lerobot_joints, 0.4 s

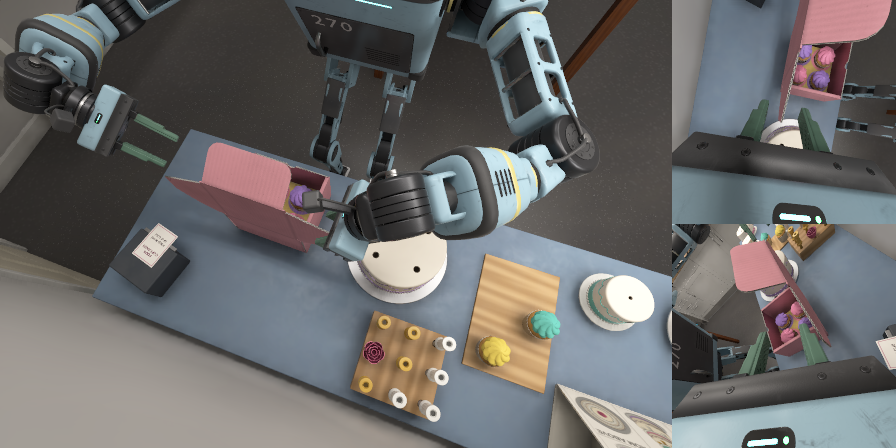R joints 86 55 -42 91 -58 84 -33, 520 -240 285, -4 83 -56, 90 -21 -38, 42. L joints 107 33 -64 87 -82 87 -38, 564 103 269, -1 -49 -87, -100 2 0, 42. Torso joints 400. Base. Camera 732 191 819, -31 -13 -94, -33 94 -2
{"right_j1.pos": 85.6, "right_j2.pos": 54.6, "right_j3.pos": -41.6, "right_j4.pos": 91.4, "right_j5.pos": -58.5, "right_j6.pos": 84.4, "right_j7.pos": -32.5, "right_grip.pos": 38, "left_j1.pos": 107.0, "left_j2.pos": 32.6, "left_j3.pos": -63.7, "left_j4.pos": 86.5, "left_j5.pos": -81.7, "left_j6.pos": 87.2, "left_j7.pos": -38.2, "left_grip.pos": 39, "t1.pos": 399.5, "forward.pos": 0.0, "left.pos": 0.0, "turn_left.pos": 0.0}

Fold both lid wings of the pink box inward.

{"right_j1.pos": 93.1, "right_j2.pos": 51.0, "right_j3.pos": -45.3, "right_j4.pos": 89.1, "right_j5.pos": -68.8, "right_j6.pos": 92.0, "right_j7.pos": -40.6, "right_grip.pos": 39, "left_j1.pos": 107.0, "left_j2.pos": 32.6, "left_j3.pos": -63.8, "left_j4.pos": 86.6, "left_j5.pos": -81.8, "left_j6.pos": 87.1, "left_j7.pos": -38.1, "left_grip.pos": 39, "t1.pos": 399.5, "forward.pos": 0.1, "left.pos": -0.1, "turn_left.pos": 0.0}
